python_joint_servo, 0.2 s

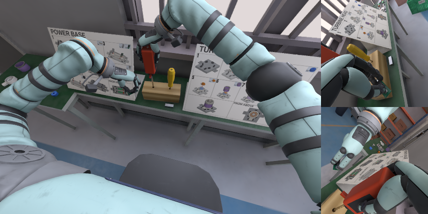R joints 91 11 -47 63 115 -86 -7, 500 169 1016, -1 8 -100, -10 99 8, 36, tips 13 9 105, 18 57 106, 5 58 106. L joints 29 68 -12 131 109 -86 19, 398 215 944, 0 0 -100, -51 86 0, 8, tips 13 -28 104, 20 -48 105, 5 -50 105. Torso joints 218. Base. Head 14 52. Camera 145 20 1323, 46 15 -87, 24 -97 -4
right.servo_j([1.581, 0.188, -0.821, 1.101, 2.003, -1.508, -0.116])
right.gripper.move(0.036)
right.move_thumb(0.013, 0.009, 0.105)
right.move_index(0.018, 0.057, 0.106)
right.move_middle(0.005, 0.058, 0.106)
left.servo_j([0.514, 1.190, -0.208, 2.282, 1.894, -1.498, 0.333])
left.gripper.move(0.008)
left.move_thumb(0.013, -0.028, 0.104)
left.move_index(0.020, -0.048, 0.105)
left.move_middle(0.005, -0.050, 0.105)
torso.move(0.218)
base.move(0.000, 0.000, 0.000)
head.move(0.245, 0.908)

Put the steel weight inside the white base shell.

right.servo_j([1.571, 0.183, -0.825, 1.102, 1.993, -1.500, -0.122])
right.gripper.move(0.021)
right.move_thumb(0.014, 0.035, 0.100)
right.move_index(0.017, 0.035, 0.097)
right.move_middle(0.004, 0.045, 0.100)
left.servo_j([0.512, 1.191, -0.206, 2.283, 1.894, -1.498, 0.332])
left.gripper.move(0.000)
left.move_thumb(0.014, -0.034, 0.103)
left.move_index(0.019, -0.044, 0.104)
left.move_middle(0.006, -0.047, 0.104)
